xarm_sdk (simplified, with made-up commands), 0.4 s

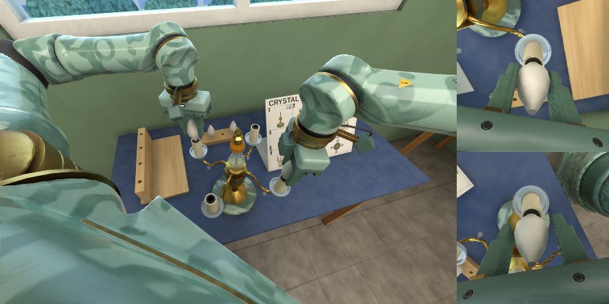R 368 41 286, -1 2 -100, -86 -52 0, 45. L 340 316 286, 1 -2 -100, -37 93 -2, 33. Base. Head 34 52. Camera 114 43 628, 51 35 -79, 56 -83 0
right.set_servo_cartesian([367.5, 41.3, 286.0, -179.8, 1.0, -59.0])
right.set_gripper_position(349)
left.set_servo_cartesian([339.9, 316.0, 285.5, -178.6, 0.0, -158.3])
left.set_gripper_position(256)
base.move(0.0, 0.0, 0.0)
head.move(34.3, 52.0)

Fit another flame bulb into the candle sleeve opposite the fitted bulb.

right.set_servo_cartesian([368.4, 40.8, 286.0, -179.1, 0.3, -9.2])
left.set_servo_cartesian([339.5, 315.7, 284.1, -178.6, 0.1, -174.8])
left.set_gripper_position(349)
